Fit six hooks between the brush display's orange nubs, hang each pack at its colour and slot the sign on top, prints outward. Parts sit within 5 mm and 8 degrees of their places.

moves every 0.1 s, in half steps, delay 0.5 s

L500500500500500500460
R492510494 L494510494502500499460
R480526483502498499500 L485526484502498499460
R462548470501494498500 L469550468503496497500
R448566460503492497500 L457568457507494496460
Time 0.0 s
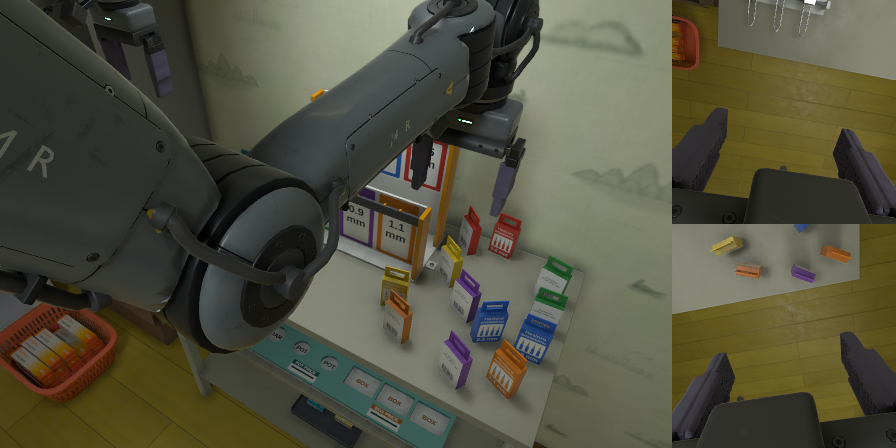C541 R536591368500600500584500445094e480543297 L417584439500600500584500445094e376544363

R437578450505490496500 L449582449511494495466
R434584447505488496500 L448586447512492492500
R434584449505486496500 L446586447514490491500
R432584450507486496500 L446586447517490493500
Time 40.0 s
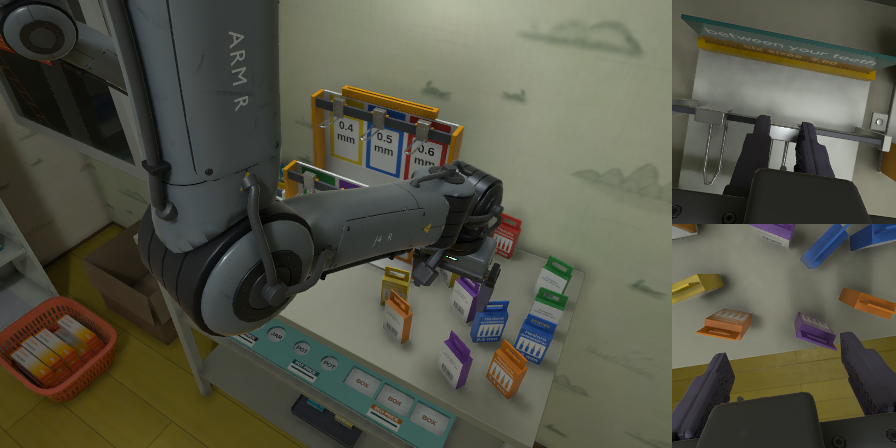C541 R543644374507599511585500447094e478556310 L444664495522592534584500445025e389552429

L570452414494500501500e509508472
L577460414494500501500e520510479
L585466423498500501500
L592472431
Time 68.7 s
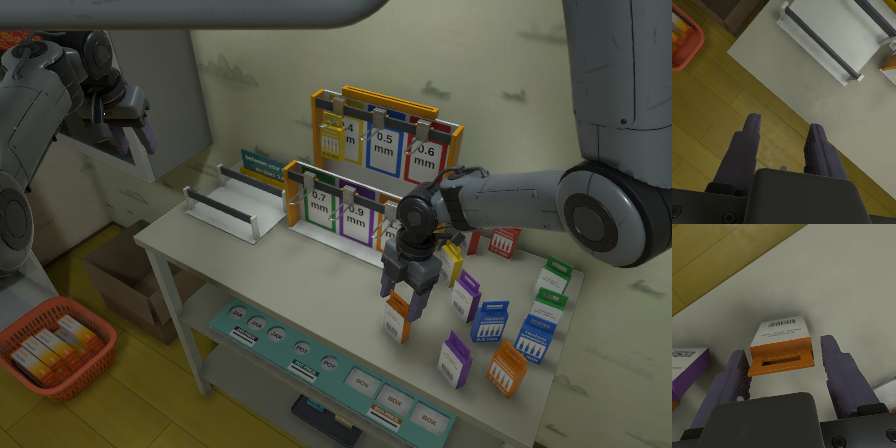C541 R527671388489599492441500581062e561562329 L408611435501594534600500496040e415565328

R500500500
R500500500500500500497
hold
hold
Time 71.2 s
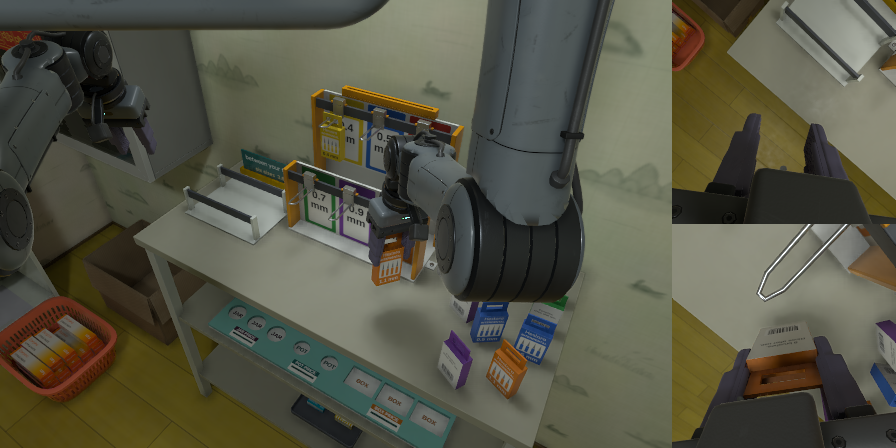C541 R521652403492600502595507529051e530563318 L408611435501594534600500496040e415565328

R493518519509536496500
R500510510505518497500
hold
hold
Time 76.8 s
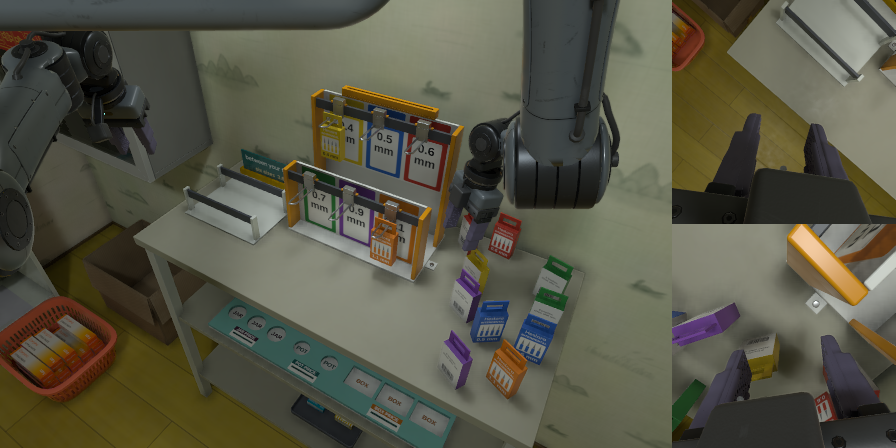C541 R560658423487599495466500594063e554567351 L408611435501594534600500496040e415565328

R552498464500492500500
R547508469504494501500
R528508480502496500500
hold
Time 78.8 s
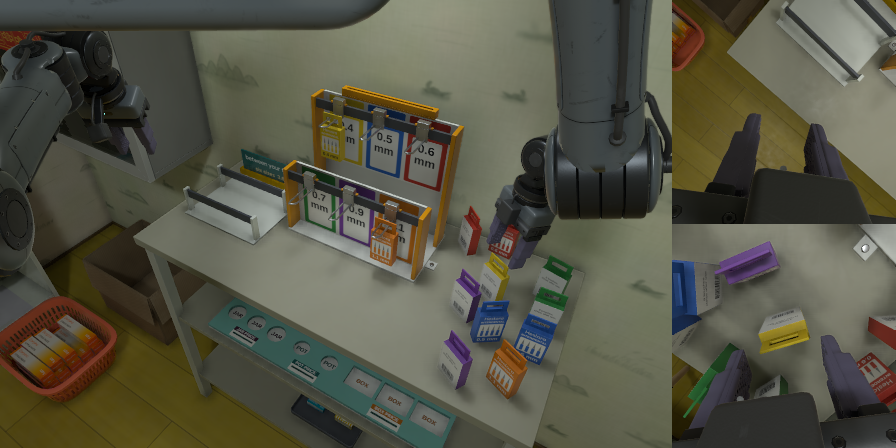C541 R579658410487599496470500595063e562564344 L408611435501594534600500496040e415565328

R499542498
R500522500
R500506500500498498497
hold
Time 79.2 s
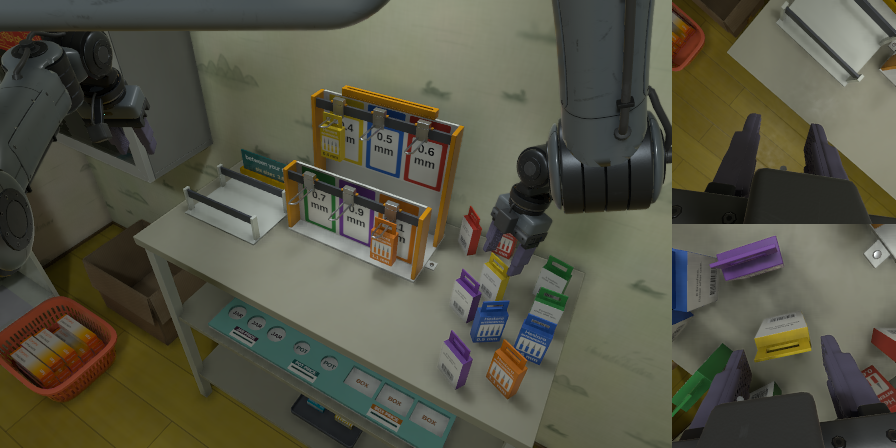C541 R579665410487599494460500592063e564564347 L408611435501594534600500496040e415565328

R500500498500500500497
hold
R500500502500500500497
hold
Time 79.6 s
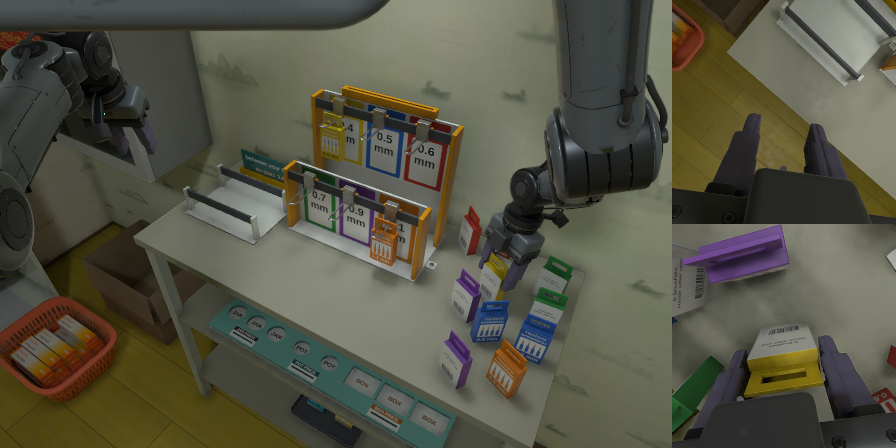C541 R579675410487599494458500591059e565563353 L408611435501594534600500496040e415565328

hold
hold
hold
R500478502500506500500
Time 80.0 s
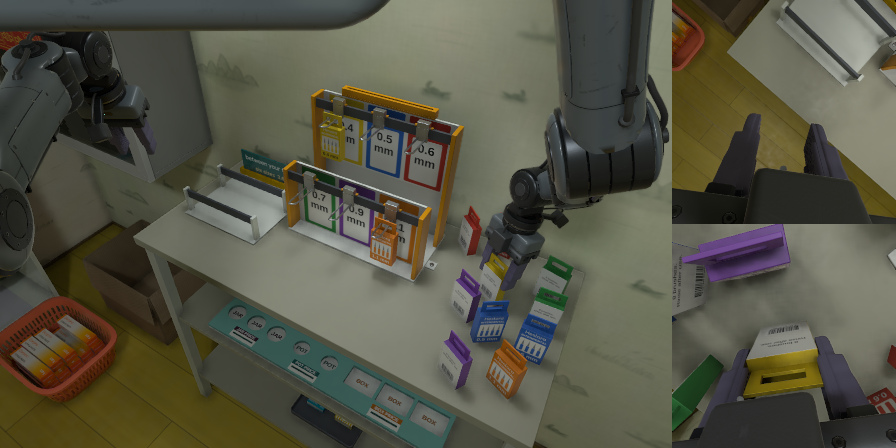C541 R579675410487599494457500590053e565563352 L408611435501594534600500496040e415565328

R497450503501512496500
R493422513500522492500e470510455
R484404523498536491500e449516466
R468400535500546490500e428520482
R455406538502552490500e411520492
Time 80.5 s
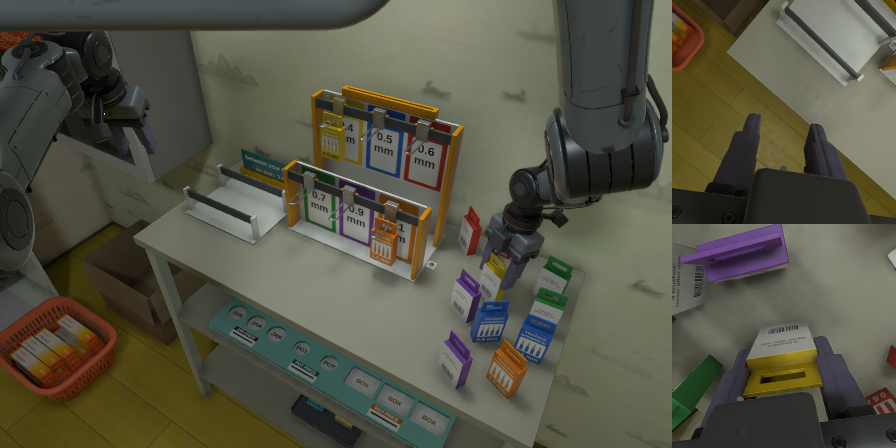C541 R578674410487599494458500591051e565563352 L408611435501594534600500496040e415565328

R438416532502556490500e403516494
R430422526504560493500
R423426518506564493500
R419432511506566493500
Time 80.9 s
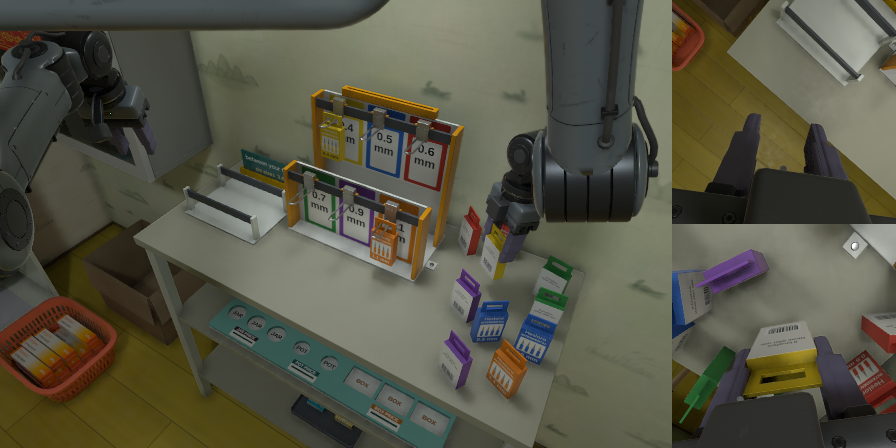C541 R576656414493600496478502598051e559565344 L408611435501594534600500496040e415565328

R416438506507566496500
R414442505509566496500
R412448507511566499500
R411454509510566500500
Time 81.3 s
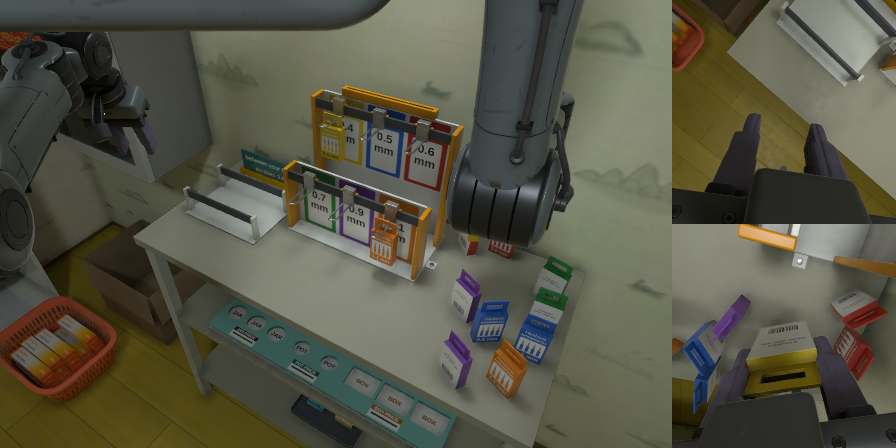C541 R562637421499600502522499597051e538569341 L408611435501594534600500496040e415565328

R407462516510564500500
R405470524510564500500
R408482537510564502500
R409494549509564504500
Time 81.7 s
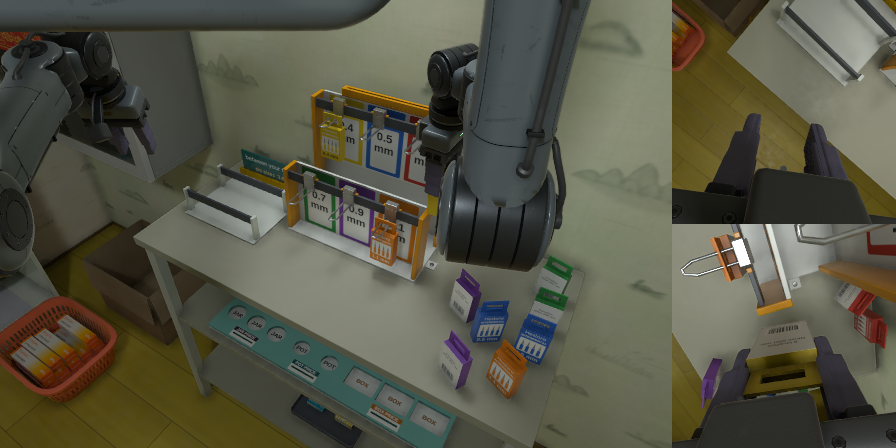C541 R544623422505600507567491574051e533567332 L408611435501594534600500496040e415565328

R414506563509562506500
R420516571507560506500
R427526579506558508500
R431532586508556510500
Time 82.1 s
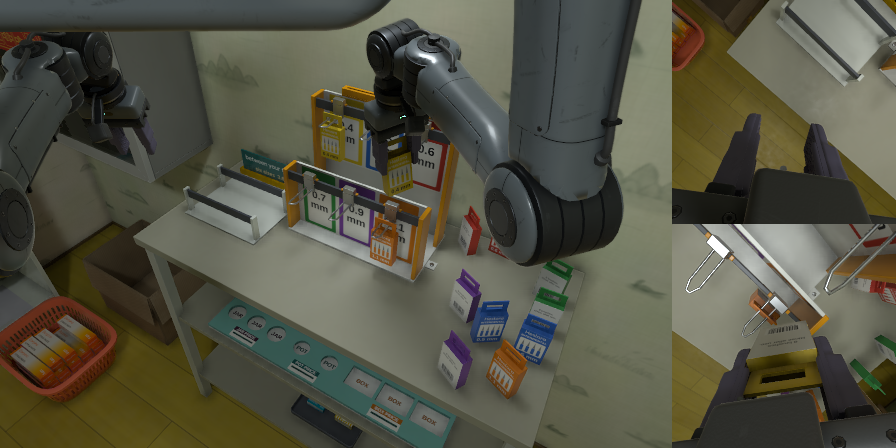C541 R523615426510599511594487532051e546567333 L408611435501594534600500496040e415565328

R435536587505550512500
R440538582503542511500
R454532567504530509500
R470522546502518507500
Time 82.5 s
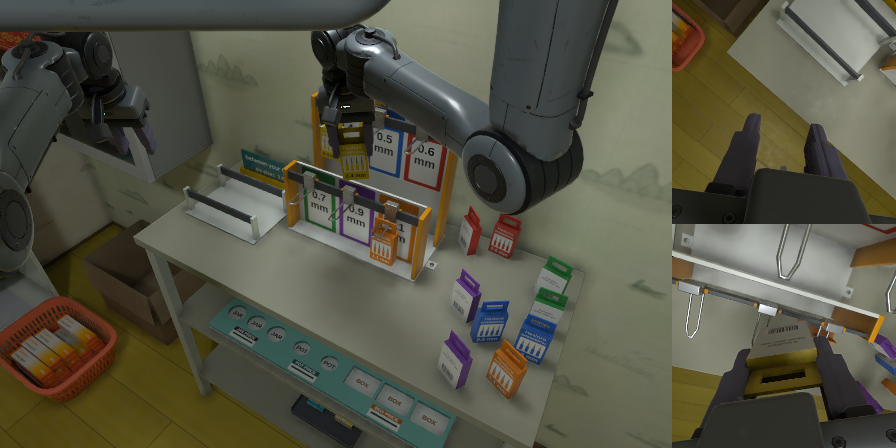C541 R505618441513598512598489484051e546568354 L408611435501594534600500496040e415565328

R484512523501508504500
hold
hold
hold
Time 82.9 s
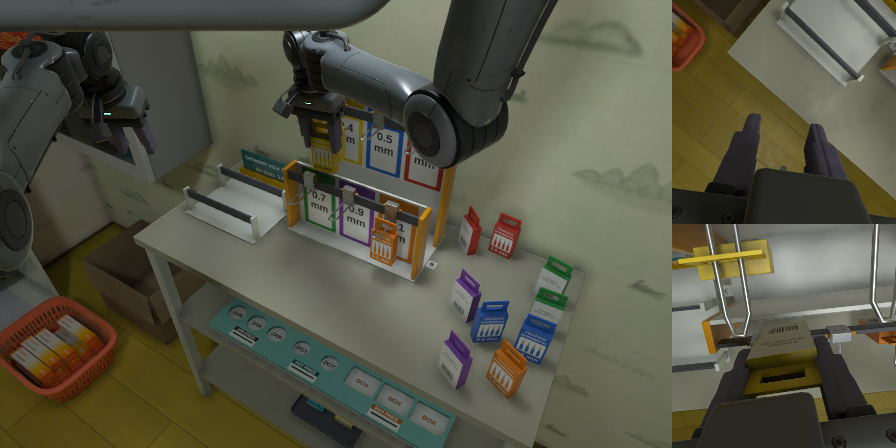C541 R491626459510599511587497450051e533565373 L408611435501594534600500496040e414565328

hold
hold
R507502512
R515502524
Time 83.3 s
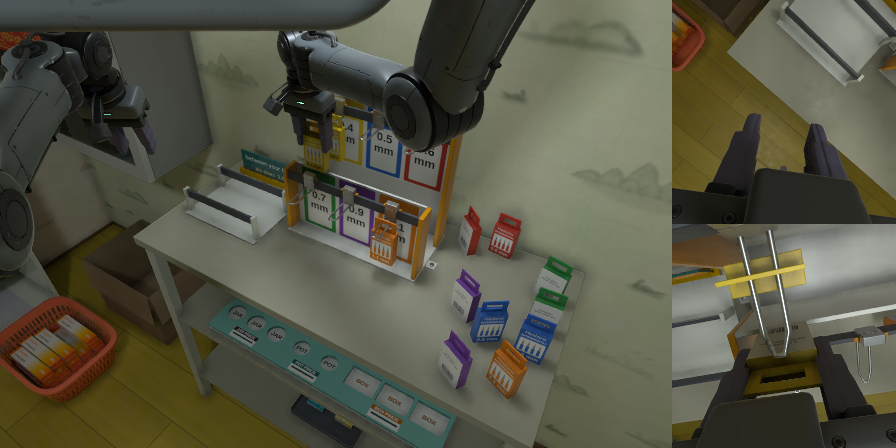C541 R488628464508599511583500445051e527563379 L408611435501594534600500496040e415565328

R517502529
R520506528
R516506525
R512504519
R506502510
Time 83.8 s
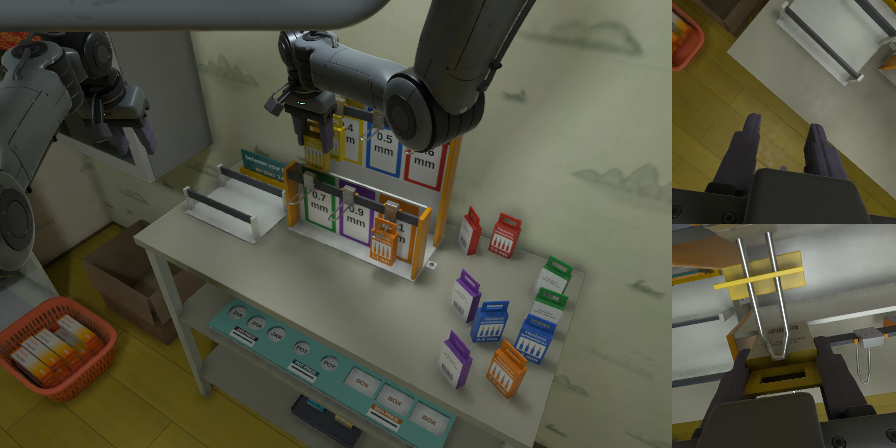C541 R489628464508599511584500445051e527563379 L408611435501594534600500496040e415565328

R501504502
R500504500
hold
hold
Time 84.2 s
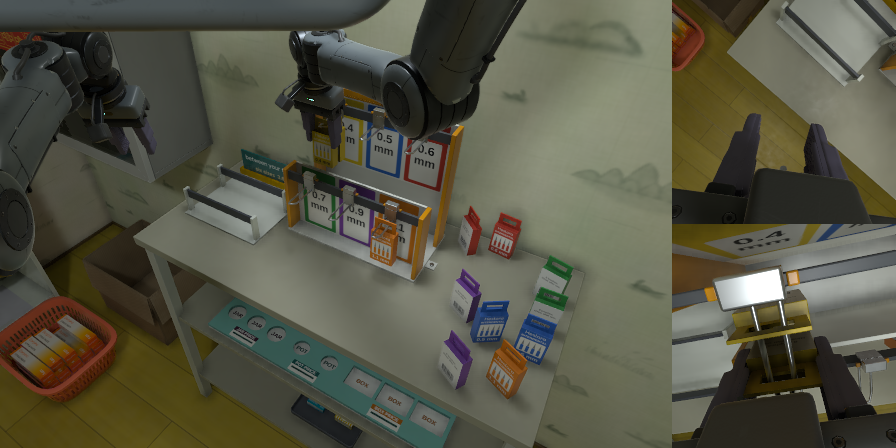C541 R493629471508599511584500445051e526561383 L408611435501594534600500496040e415565328

hold
R500500500500500500517
hold
hold
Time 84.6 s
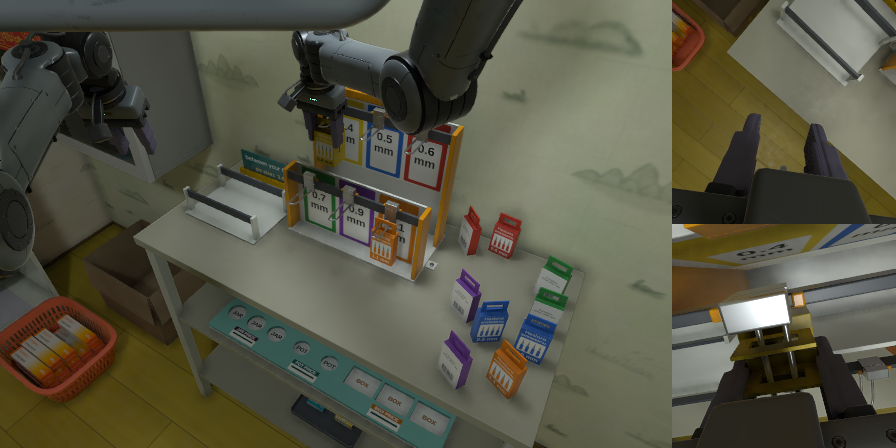C541 R493630472508599511584500445051e526561384 L408611435501594534600500496040e415565328

hold
hold
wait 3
R490486483
R480474464500500500497
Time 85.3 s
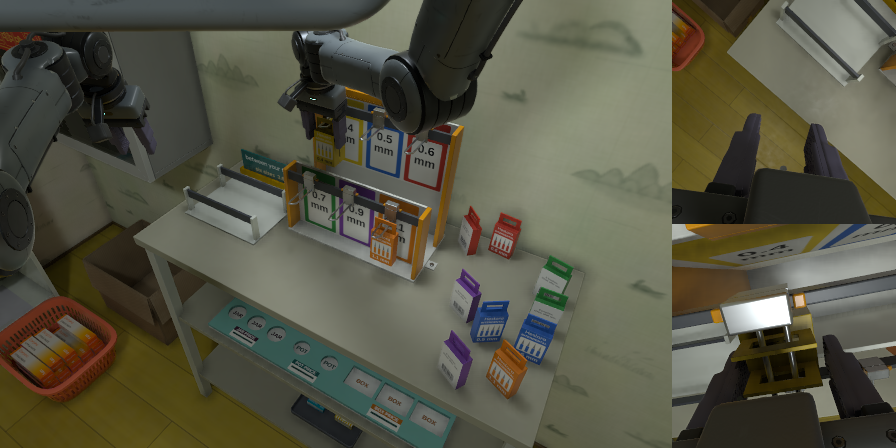C541 R493630472508599511584500445068e526561384 L408611435501594534600500496040e415565328

R482474448500500502500
R493480436
R520498419499500504497
R545514402497500505500
R566526395497500503500
R576530402499500504500
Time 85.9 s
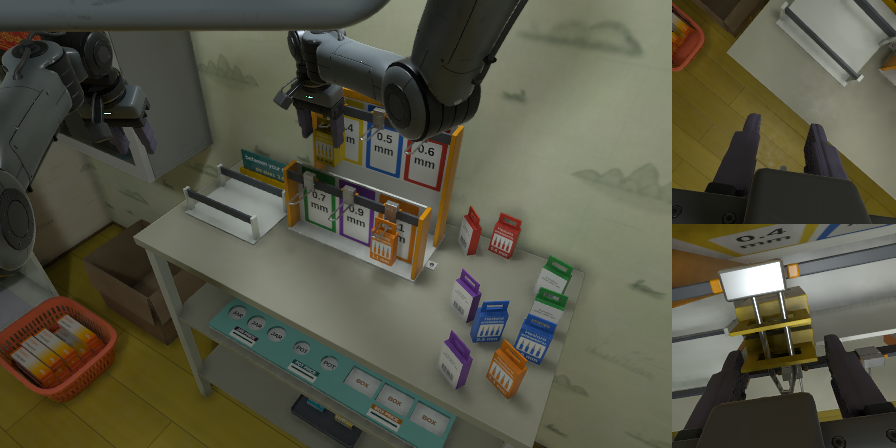C541 R491627468508599512584500445068e527562381 L408611435501594534600500496040e415565328

R581532407
R583532409498500501500
R584532410498500501500
R584532410
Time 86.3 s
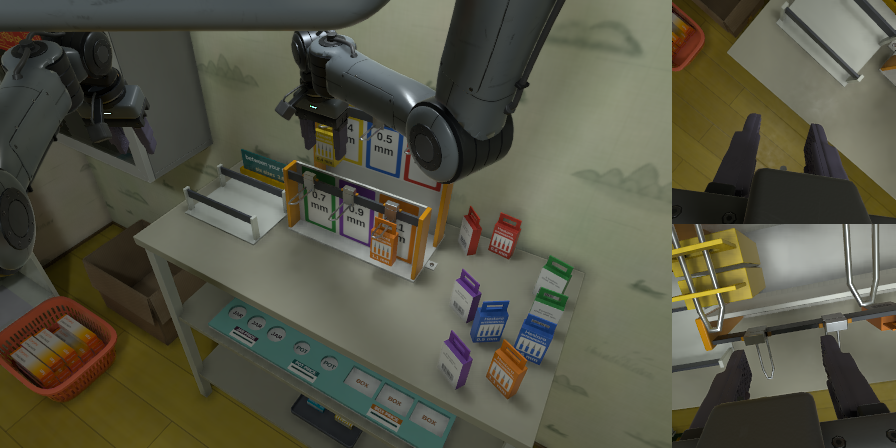C541 R495626450505599511584502445062e534567364 L408611435501594534600500496040e415565328

R583532407e503472400
R579532406e499466405
R578534404503506497500
R574534401505512495500
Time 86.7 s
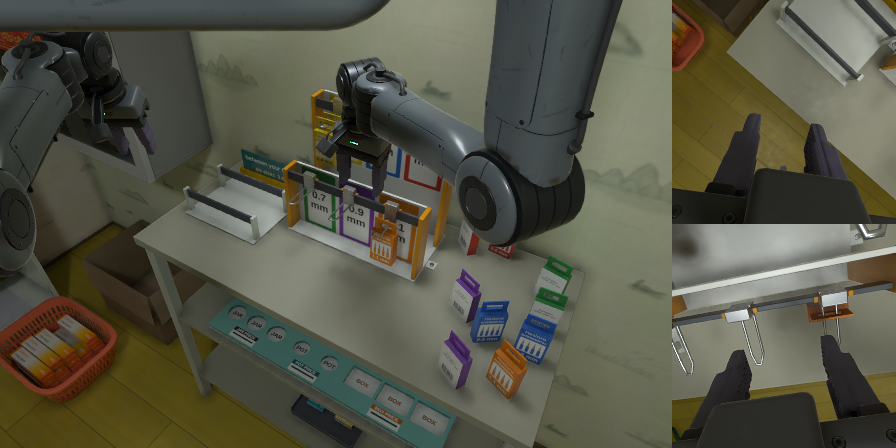C541 R513633429502599510584504445062e542568339 L408611435502594534600500496040e415565328

R572534401509522490500
R570536402514530485500
R570536400515534481500
R568534400515538481500
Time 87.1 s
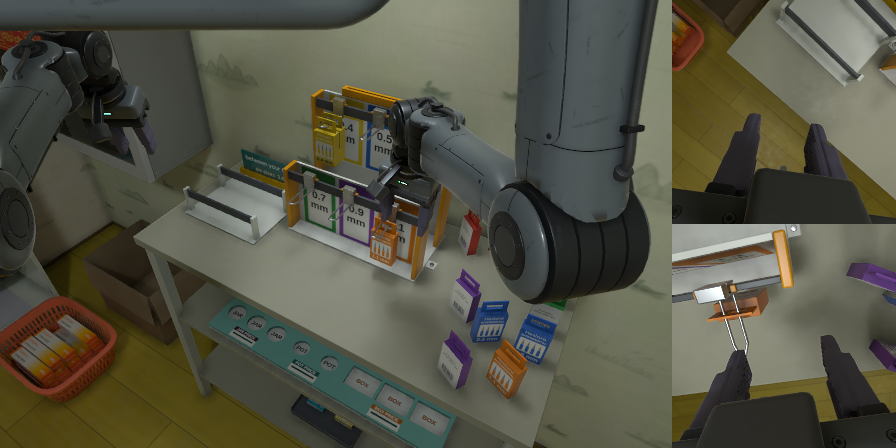C541 R531640408502600510584504445062e542562316 L408611435501594534600500496040e415565328

R566534403513536481500
R563534404511530480500
R550526424508520484500
R534518447504512491500
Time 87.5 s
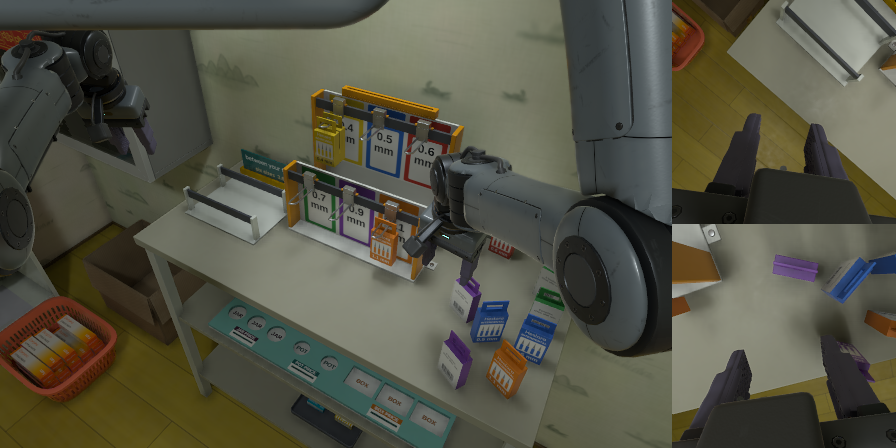C541 R548647386511598516574503433062e547551298 L408611435501594534600500496040e415565328

R515508475
R504502491
R500500500500500498500
hold
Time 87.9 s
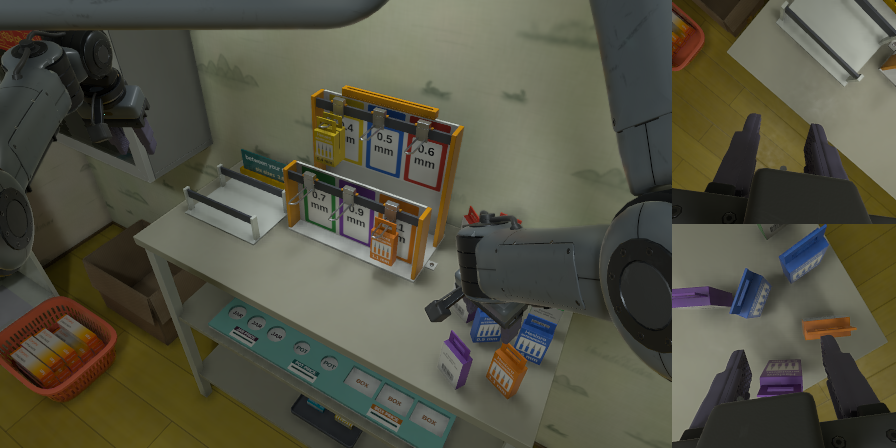C541 R562655364530593520554501416062e545542288 L408611435501594534600500496040e415565328

hold
hold
hold
R501518502
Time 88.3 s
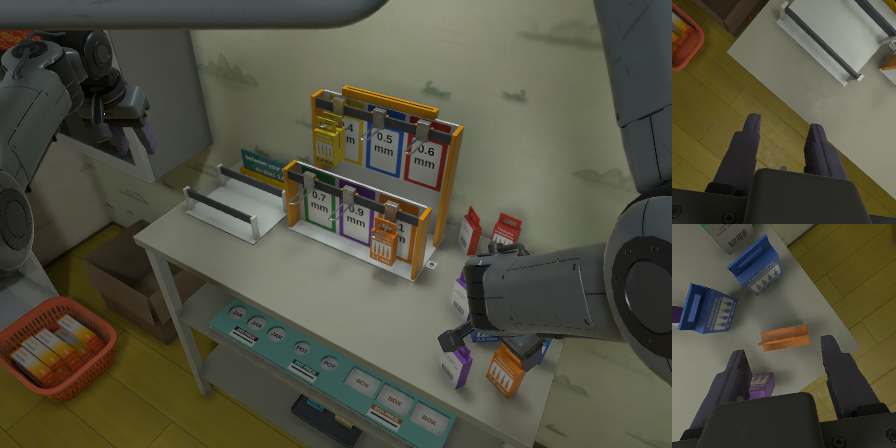C541 R567657357534592521550501413062e544541286 L408611435501594534600500496040e415565328

R505538505
R507556506
R509564506500500500497
R507558504
R505542503500500502496
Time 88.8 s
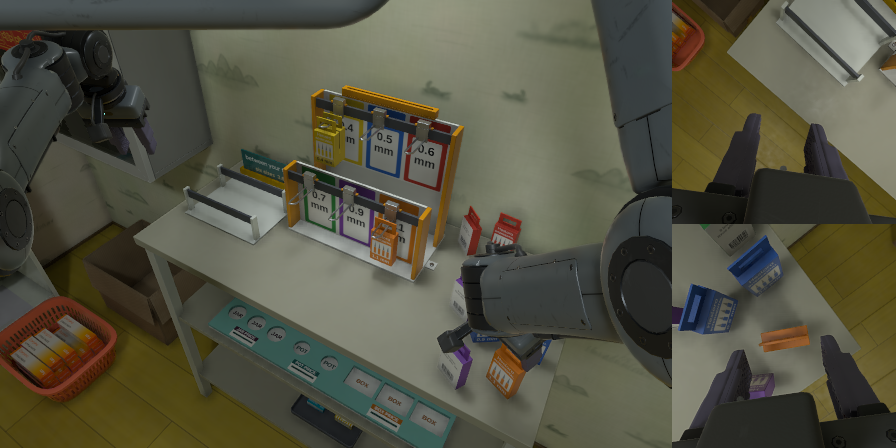C541 R567657357535591521550500413062e544541286 L408611435501594534600500496040e415565328

R502522500
hold
R500500498498500500497
hold
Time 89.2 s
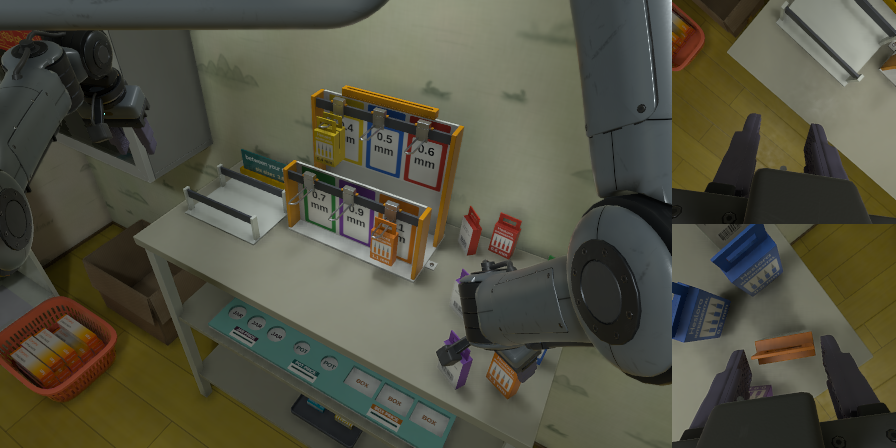C541 R568669358535591521550500413062e543548293 L408611435501594534600500496040e415565328

R500500500500500500497
hold
R500500500500500500497
R500500500
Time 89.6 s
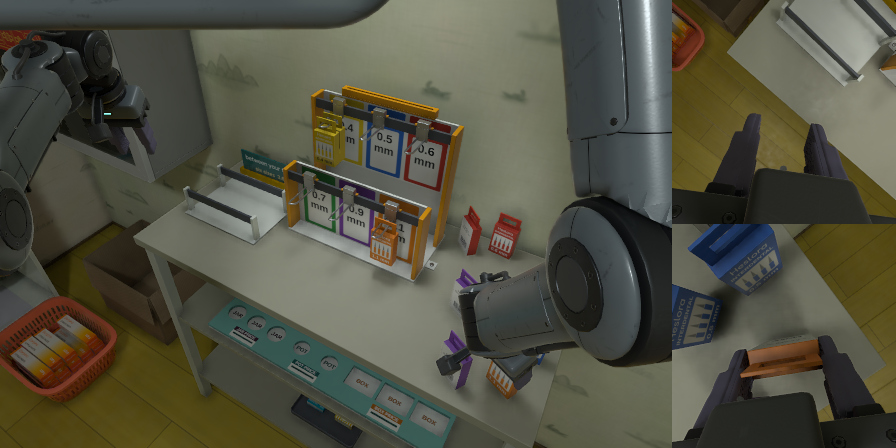C541 R569675359535592521550501413058e543551297 L408611435501594534600500496040e415565328

hold
hold
R494486507500498498500
R483472520500496498500e505492489
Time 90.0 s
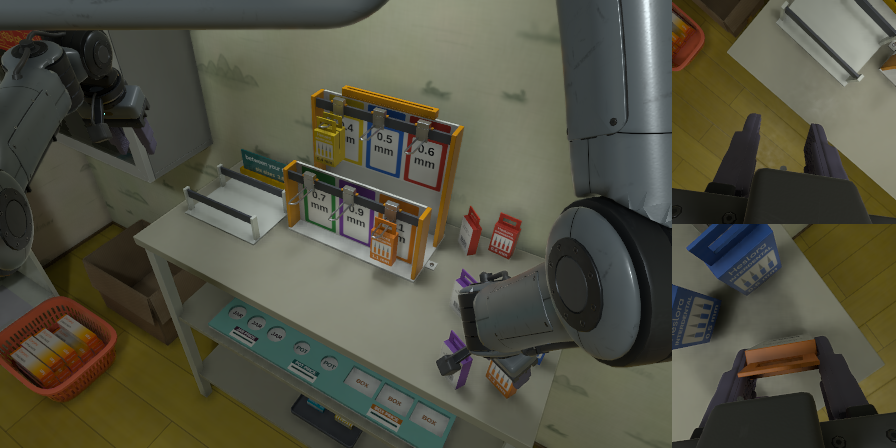C541 R569675358535592520550500413052e543551297 L408611435501594534600500496040e415565328

R460468546500490500500
R441468572500484498500
R423470586500478498500
R412474589500474498500
R408478588500472498500
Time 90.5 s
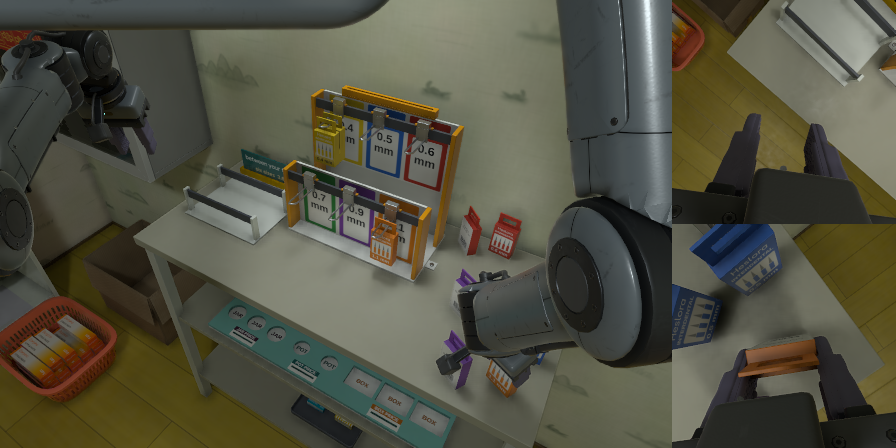C541 R569674359535591521550500414051e543550296 L408611435501594534600500496040e415565328

R404484585500472500500
R401490580500472500500
R400492580500474500500e476530556
R401490580500478502500
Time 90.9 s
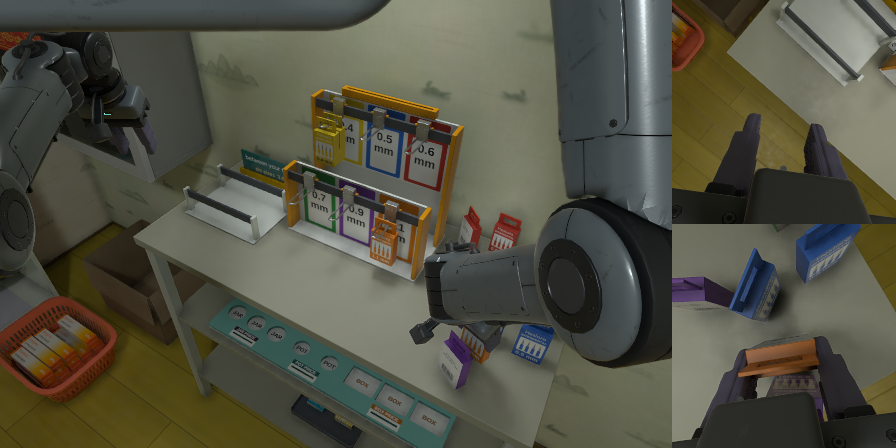C541 R556667373533591525560500420051e542552298 L408611435501594534600500496040e415565328

R413488577500484502500
R433488562500492502500
R456488543
R480494522500500502500
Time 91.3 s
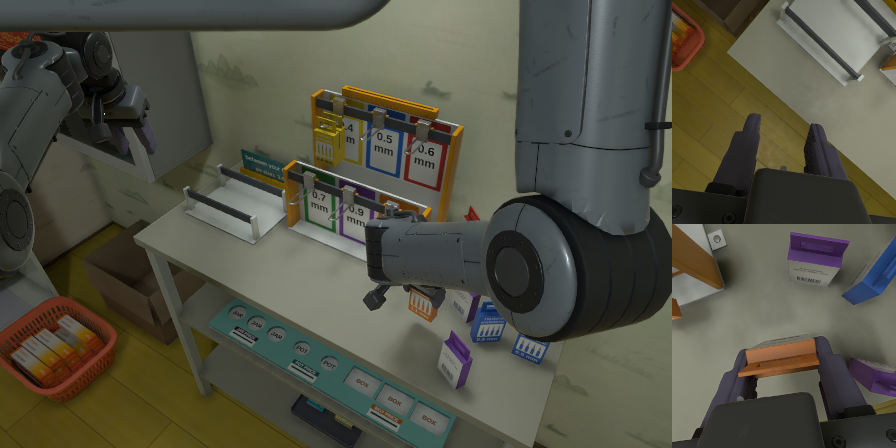C541 R535663392528591531576499435051e536559308 L408611435501594534600500496040e415565328

hold
R500500500
hold
R501500502
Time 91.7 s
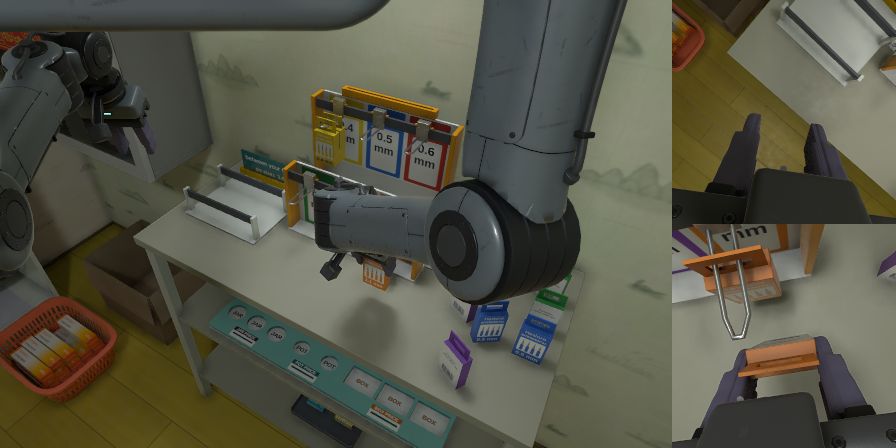C541 R516660408523591534584500445051e529564321 L408611435501594534600500496040e415565328

R508500510
R516502520
R522504528
R521506530498500500500
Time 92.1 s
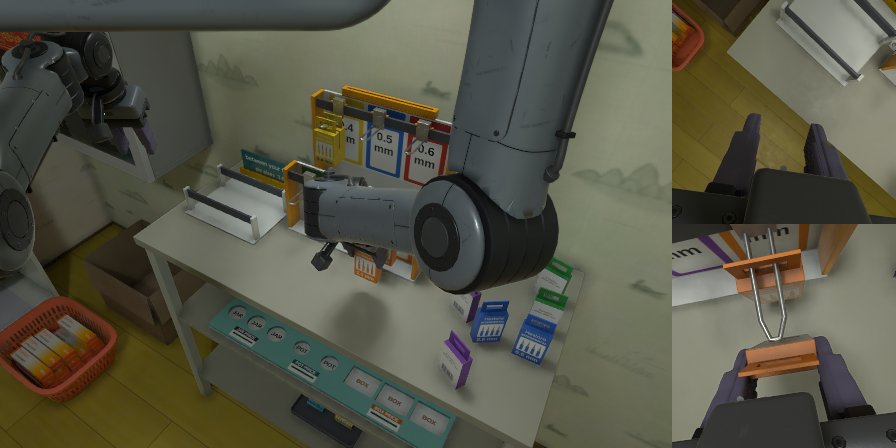C541 R513660411522591534584500445051e527565323 L408611435501594534600500496040e415565328

R516506525
R512504519
R506504510
hold
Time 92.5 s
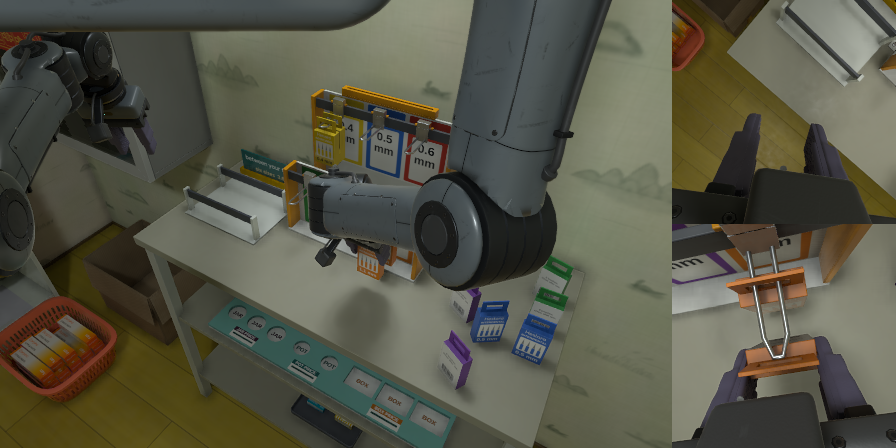C541 R515660414522591534583500445051e528565325 L408611435501594534600500496040e415565328

R500502500
hold
hold
hold
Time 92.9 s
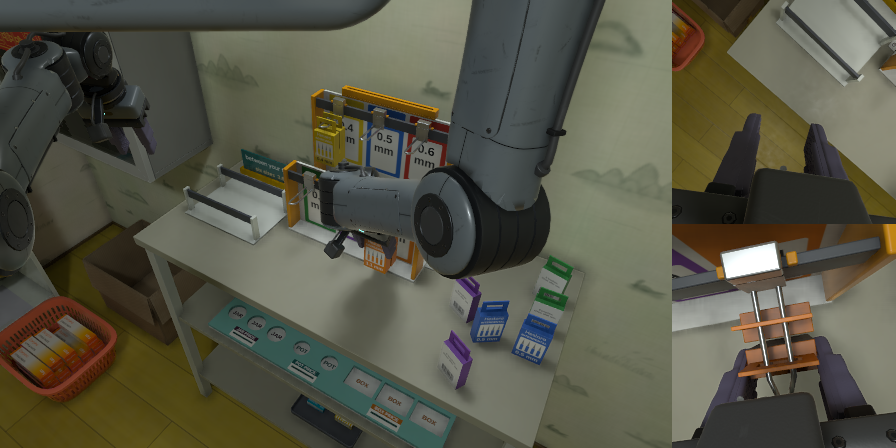C541 R519661420522592533583500445051e528567329 L408611435501594534600500496040e415565328

R500500500500500500517
hold
hold
hold
hold
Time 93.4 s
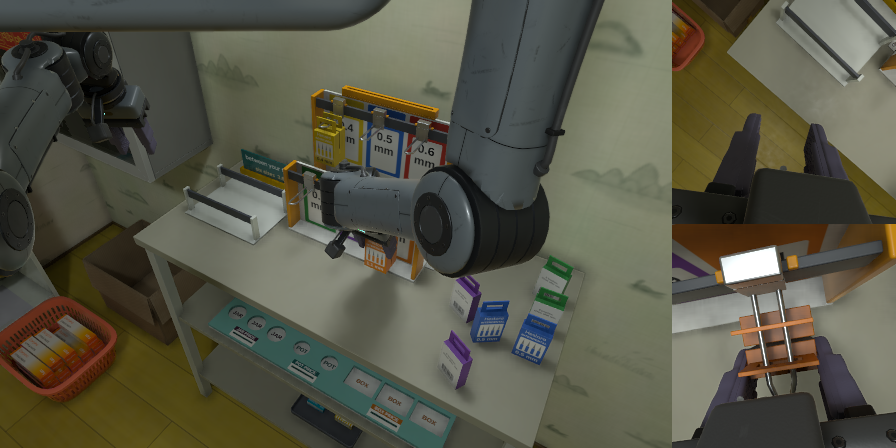C541 R519661420522592533583500445051e528567330 L408611435501594534600500496040e415565328

hold
hold
hold
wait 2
R490486483
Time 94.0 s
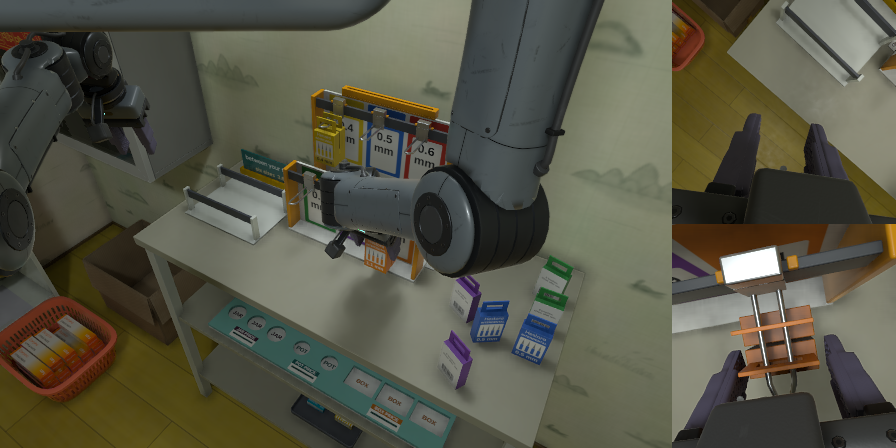C541 R519661420522592533583500445068e528567330 L408611435501594534600500496040e415565328

R480472466500496502497
R471466450495480503500
R473460442489462503500e549482446
R490462440484444506500
R511468441484430506497
R528480447484426506500
R534488453484424506500
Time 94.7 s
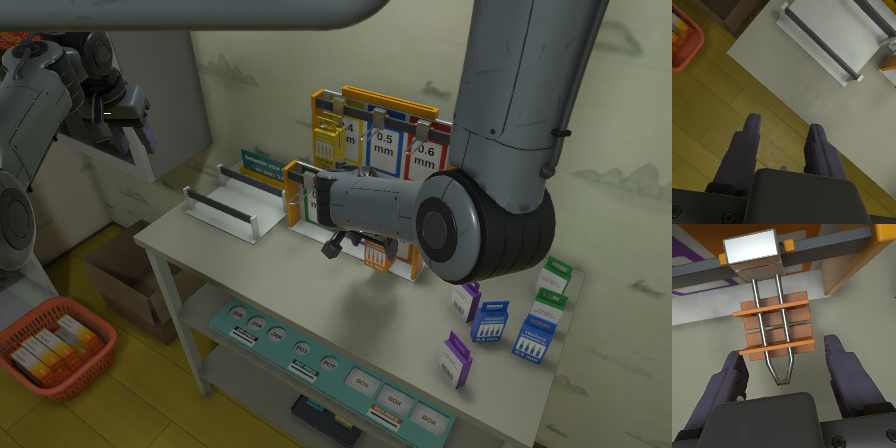C541 R516658416521592534584500446068e529566326 L408611435501594534600500496040e415565328

R539494460486424505500
R541500461487424503500
R543504459487422501500
R545506462490422500500
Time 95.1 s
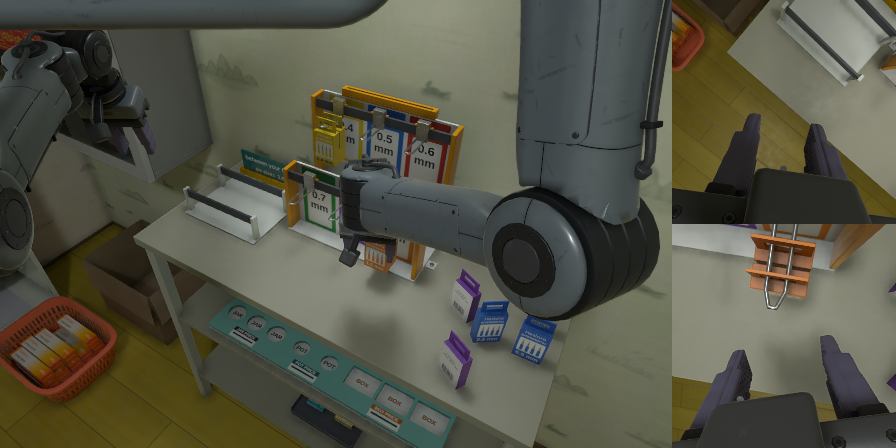C541 R514650403505596529599500483062e543560313 L408611435501594534600500496040e415565328

R543508461490422498500
R543510459493424496500
R542512457495424497500e562486526
R542514455497422495500e564480522
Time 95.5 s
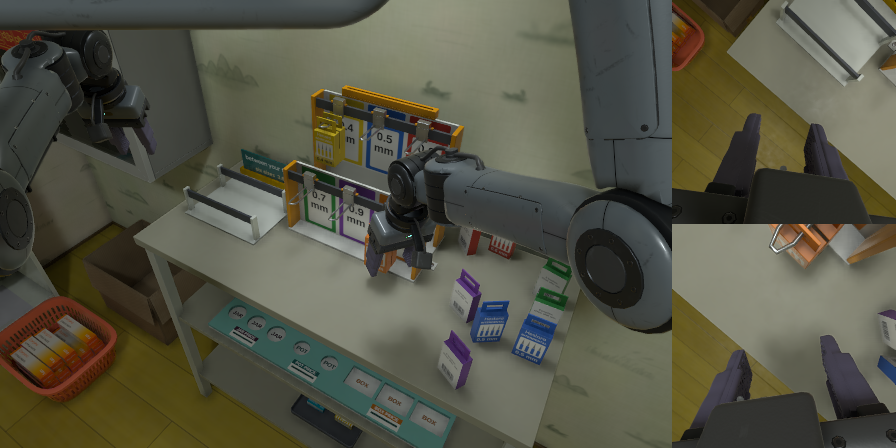C541 R522648393489598516591504541062e554555307 L408611435501594534600500496040e415565328

R540516454500424492500
R541518452504426493500
R542522449506428491500
R542524449509434490500
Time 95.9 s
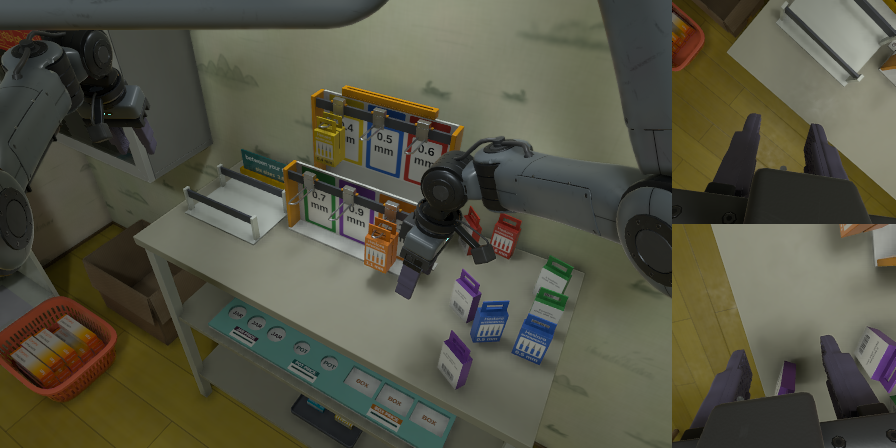C541 R532650384486599502553506585062e566554312 L408611435501594534600500496040e415565328

R534522457508448494500
R524518469507466496500
R512510484505484497500
hold
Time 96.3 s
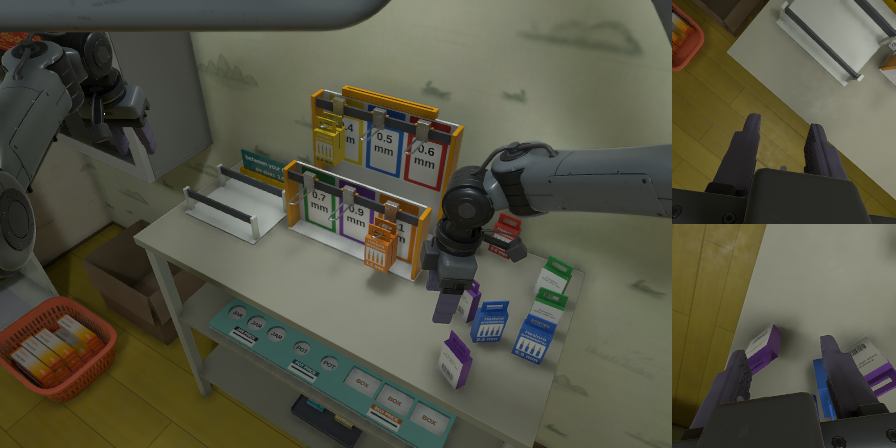C541 R541653374492600495496505600062e581547317 L408611435501594534600500496040e415565328

hold
R500500500500500500500
hold
R498510500
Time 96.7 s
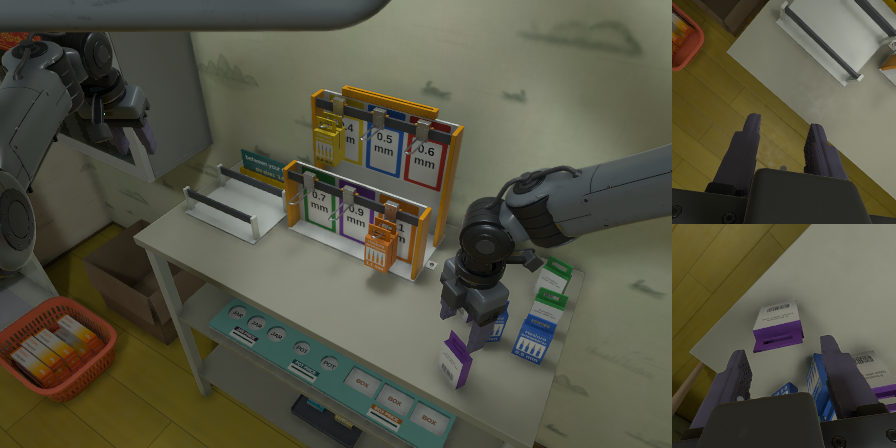C541 R549658365499600499457500590062e592539319 L408611435501594534600500496040e415565328

R498524500
R498542501
R500558502
R500558502500500500497
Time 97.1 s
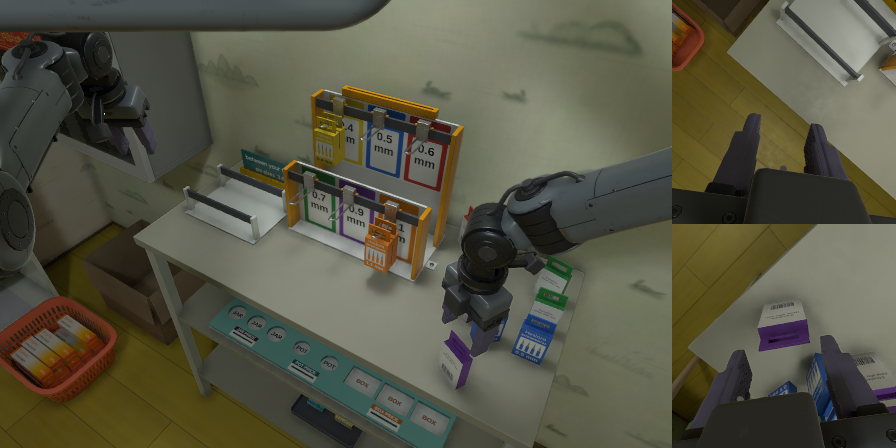C541 R549659364500600500455500590062e592539319 L408611435501594534600500496040e415565328

R500546500
R502530500500500500496
R500512500
hold
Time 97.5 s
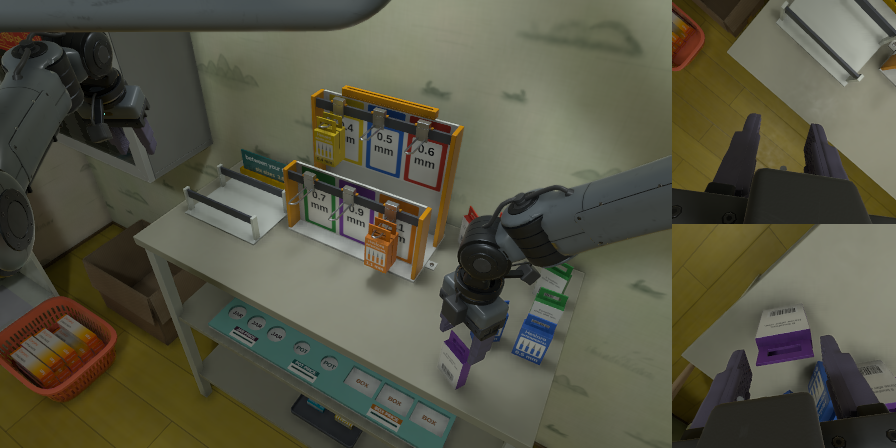C541 R549666364500600500456500590062e590542320 L408611435501594534600500496040e415565328

R500500500500500500497
R500500500
R500500500500500500497
hold
